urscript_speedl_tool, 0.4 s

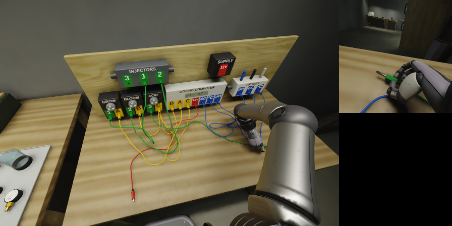R 438 593 317, 61 79 -8, -13 0 -99, 3, tips 14 27 90, 15 49 92, 5 37 53, -8 36 48. Base. Head -12 48. Camera 603, 0 74 67, 100 0 0

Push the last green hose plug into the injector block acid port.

speedl(in_tool([0.019, 0.007, -0.042, 0.00, 0.00, 0.00]), a=5)
rq_move(255)
set_thumb([0.003, 0.023, -0.012])
set_index([0.004, -0.023, -0.013])
set_middle([0.000, 0.000, 0.000])
set_ring([0.000, 0.000, 0.000])
set_base([0.000, 0.000, 0.000])
set_head([0.00, 0.00])
